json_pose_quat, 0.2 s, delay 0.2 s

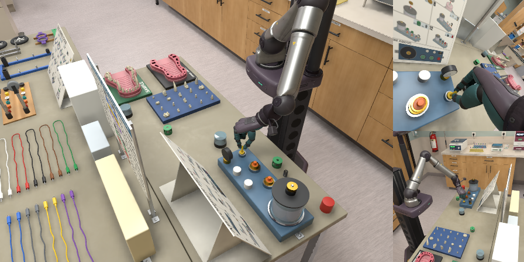R 381 358 89, 7 -2 -100, 85 -52 7, 0, tips 16 34 124, 17 51 126, 6 45 62, -10 43 56, -22 42 51. Base. Camera 793 1079 923, -23 -70 -67, -94 35 -5
{"arm": {"position": [0.381, 0.358, 0.089], "rotation": [0.027, 0.872, 0.488, 0.026], "gripper": 0.000, "thumb": [0.016, 0.034, 0.124], "index": [0.017, 0.051, 0.126], "middle": [0.006, 0.045, 0.062], "ring": [-0.010, 0.043, 0.056], "little": [-0.022, 0.042, 0.051]}, "base": [0.000, 0.000, 0.000]}

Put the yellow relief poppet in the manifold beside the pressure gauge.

{"arm": {"position": [0.381, 0.358, 0.085], "rotation": [0.027, 0.872, 0.488, 0.025], "thumb": [0.018, 0.045, 0.121], "index": [0.019, 0.040, 0.121], "ring": [-0.011, 0.042, 0.056], "little": [-0.021, 0.041, 0.051]}}
